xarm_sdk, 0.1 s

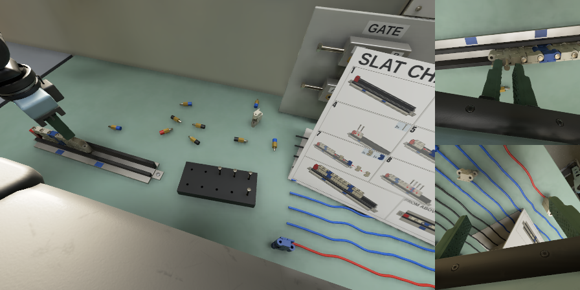R 337 -574 156, 1 1 -100, -86 51 0, 110. L 355 452 91, 0 0 -100, 34 94 0, 16. Base. Head 17 54. Camera 189 22 436, 56 17 -81, 30 -95 0
right.set_servo_cartesian([337.4, -574.3, 156.3, -179.9, 0.7, -120.7])
right.set_gripper_position(850)
left.set_servo_cartesian([354.8, 451.9, 91.0, 180.0, -0.1, 160.4])
left.set_gripper_position(125)
base.move(0.0, 0.0, 0.0)
head.move(17.3, 54.4)

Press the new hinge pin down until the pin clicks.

left.set_servo_cartesian([354.6, 450.9, 97.4, 180.7, -0.2, 160.4])
head.move(17.3, 54.2)
